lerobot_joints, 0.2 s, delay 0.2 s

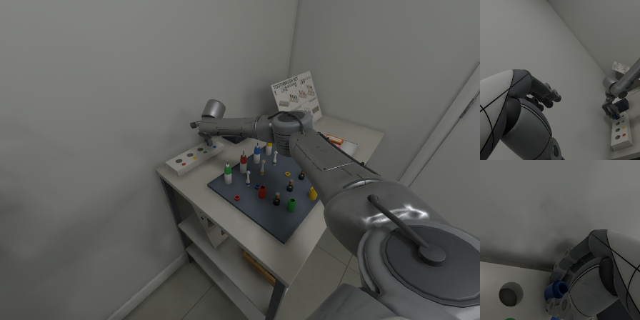R joints 74 45 -81 58 58 -48 56, 890 -346 54, 6 -4 -100, 98 -20 6, 22, tips 15 32 134, 26 68 135, 6 72 135, -11 47 60. L joints 42 31 24 133 80 -93 4, 561 225 369, 42 -51 -75, -44 61 -66, 104, tips 9 10 133, 25 -112 135, 6 -113 135, -11 -113 131. Torso joints 678. Base. Head -32 37. Camera 130 -46 550, 67 -42 -61, -53 -85 0
{"right_j1.pos": 74.1, "right_j2.pos": 45.0, "right_j3.pos": -80.7, "right_j4.pos": 58.0, "right_j5.pos": 57.5, "right_j6.pos": -48.1, "right_j7.pos": 55.8, "right_grip.pos": 21, "right_thumb_x.pos": 15.5, "right_thumb_y.pos": 31.8, "right_thumb_z.pos": 134.2, "right_index_x.pos": 26.0, "right_index_y.pos": 68.0, "right_index_z.pos": 135.3, "right_middle_x.pos": 6.3, "right_middle_y.pos": 71.5, "right_middle_z.pos": 135.3, "right_ring_x.pos": -10.8, "right_ring_y.pos": 47.1, "right_ring_z.pos": 60.1, "left_j1.pos": 42.2, "left_j2.pos": 31.2, "left_j3.pos": 23.6, "left_j4.pos": 133.0, "left_j5.pos": 79.6, "left_j6.pos": -93.2, "left_j7.pos": 4.0, "left_grip.pos": 100, "left_thumb_x.pos": 8.8, "left_thumb_y.pos": 10.0, "left_thumb_z.pos": 133.1, "left_index_x.pos": 24.9, "left_index_y.pos": -112.4, "left_index_z.pos": 134.9, "left_middle_x.pos": 6.5, "left_middle_y.pos": -112.6, "left_middle_z.pos": 135.3, "left_ring_x.pos": -11.4, "left_ring_y.pos": -113.2, "left_ring_z.pos": 131.3, "t1.pos": 677.7, "forward.pos": 0.0, "left.pos": 0.0, "turn_left.pos": 0.0, "pan.pos": -32.1, "tilt.pos": 37.1}

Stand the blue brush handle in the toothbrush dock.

{"right_j1.pos": 75.2, "right_j2.pos": 47.6, "right_j3.pos": -79.6, "right_j4.pos": 61.8, "right_j5.pos": 58.5, "right_j6.pos": -49.9, "right_j7.pos": 54.4, "right_grip.pos": 32, "right_thumb_x.pos": 13.9, "right_thumb_y.pos": 24.5, "right_thumb_z.pos": 134.1, "right_index_x.pos": 26.0, "right_index_y.pos": 75.7, "right_index_z.pos": 135.3, "right_middle_x.pos": 6.3, "right_middle_y.pos": 79.1, "right_middle_z.pos": 135.2, "right_ring_x.pos": -10.8, "right_ring_y.pos": 46.1, "right_ring_z.pos": 62.6, "left_j1.pos": 42.2, "left_j2.pos": 31.2, "left_j3.pos": 23.6, "left_j4.pos": 133.1, "left_j5.pos": 79.6, "left_j6.pos": -93.2, "left_j7.pos": 4.1, "left_grip.pos": 100, "left_thumb_x.pos": 8.8, "left_thumb_y.pos": 9.9, "left_thumb_z.pos": 133.1, "left_index_x.pos": 24.9, "left_index_y.pos": -112.5, "left_index_z.pos": 134.8, "left_middle_x.pos": 6.5, "left_middle_y.pos": -112.6, "left_middle_z.pos": 135.3, "left_ring_x.pos": -11.4, "left_ring_y.pos": -113.3, "left_ring_z.pos": 131.3, "t1.pos": 677.7, "forward.pos": 0.0, "left.pos": 0.0, "turn_left.pos": 0.0, "pan.pos": -32.0, "tilt.pos": 37.1}
